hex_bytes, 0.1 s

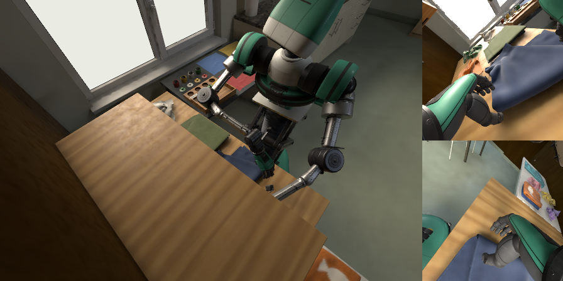R 214 890 454, -8 99 10, 68 13 -72, 57, tips 15 11 124, 21 82 125, 4 83 125, -13 84 122, -27 85 109. L 54 888 305, -10 99 10, 68 14 -72, 57, tips 15 -11 125, 21 -83 125, 4 -83 125, -12 -83 122, -27 -86 110. Base. Camera 949, -5 81 58, 100 6 0

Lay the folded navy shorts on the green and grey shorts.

7F58098877FE7F97DE68C80080080080080080080080080080080080080080080081080E88680580980C671800800800800800800800800800800800800800800800800800800
